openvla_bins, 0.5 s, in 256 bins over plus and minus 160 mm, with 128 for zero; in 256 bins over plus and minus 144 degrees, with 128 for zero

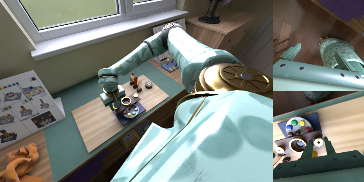R -112 84 591, 0 65 76, -81 45 -39, 35. L -308 589 357, 0 65 76, 61 -60 52, 110. Base. Head -52 49. Camera 1327, 0 -65 -76

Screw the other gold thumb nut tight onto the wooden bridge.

128 128 127 128 111 109 57 128 128 128 128 128 128 255 128 128 128 128 128
